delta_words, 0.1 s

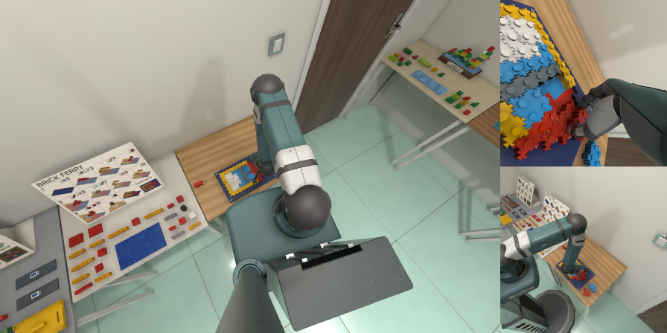R 47 948 456, 24 96 16, -58 1 81, 38, tips 17 20 125, 21 73 126, 4 73 127. Base. Camera 994, 0 91 42, 100 0 0

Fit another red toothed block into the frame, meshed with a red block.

R right 1 down 3 close 15t500512498i500496499m500494498 B500500500
